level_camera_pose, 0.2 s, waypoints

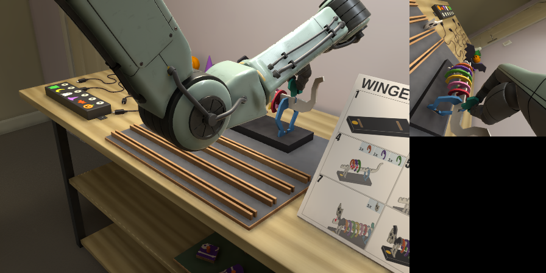R 212 293 875, 26 87 43, -55 -23 81, 0, tips 19 46 148, 23 63 151, 8 54 76, -13 51 67. Base. Camera 464, 0 44 90, 100 1 0
R553573469526587543445477581000t500500500i500500500m500500500r500500500 B500500500

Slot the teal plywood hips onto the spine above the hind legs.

R553574469527586543447476581000t508533485i506466483m500499501r500500501
